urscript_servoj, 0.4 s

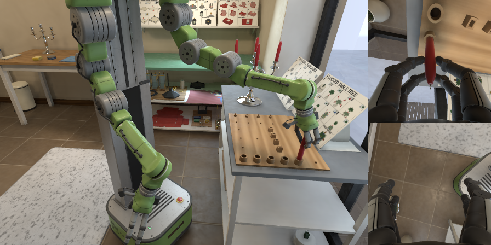R joints 8 -29 58 44 128 100 8, 340 -329 677, -20 -34 -92, -75 66 -8, 126, tips 18 -74 147, 18 74 147, -18 74 147, -18 -74 147. L joints 7 34 32 21 11 -84 -25, 704 329 843, 25 24 -94, -71 70 0, 16, tips 19 16 146, 18 -16 146, -18 -10 145, -18 11 144. Torso joints 722. Base. Camera 816 -596 1379, -57 66 -49, 76 65 -1
servoj([0.1457, -0.5084, 1.0116, 0.7751, 2.2261, 1.7429, 0.1310]) # right
rq_move(0) # right
set_thumb([0.018, -0.074, 0.147]) # right
set_index([0.018, 0.074, 0.147]) # right
set_middle([-0.018, 0.074, 0.147]) # right
set_ring([-0.018, -0.074, 0.147]) # right
servoj([0.1241, 0.5853, 0.5667, 0.3671, 0.1991, -1.4703, -0.4345]) # left
rq_move(222) # left
set_thumb([0.019, 0.016, 0.146]) # left
set_index([0.018, -0.016, 0.146]) # left
set_middle([-0.018, -0.010, 0.145]) # left
set_ring([-0.018, 0.011, 0.144]) # left
set_torso([0.722])
set_base([0.000, 0.000, 0.0000])

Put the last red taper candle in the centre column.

servoj([0.1231, 0.5839, 0.5735, 0.3679, 0.2019, -1.4777, -0.4321]) # left
rq_move(254) # left
set_thumb([0.019, 0.008, 0.143]) # left
set_index([0.018, -0.003, 0.141]) # left
set_middle([-0.018, -0.002, 0.142]) # left
set_ring([-0.018, 0.003, 0.141]) # left
set_base([0.000, 0.000, -0.0002])
